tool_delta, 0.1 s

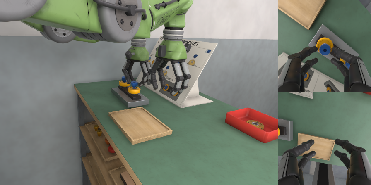R 101 187 591, 0 100 0, 67 0 -74, 54, tips 18 -35 146, 18 35 146, -18 35 146, -18 -35 146. L 0 230 792, 0 100 0, -89 0 46, 38, tips 18 27 147, 18 -27 147, -18 -26 147, -18 26 147. Base. Camera 323, 2 33 94, 100 -5 0

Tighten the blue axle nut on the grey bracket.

R500500500500500500501t500499500i500501500r500499500 L503509500500500439499t500500500i500500500m500500499r500500500 B500500500
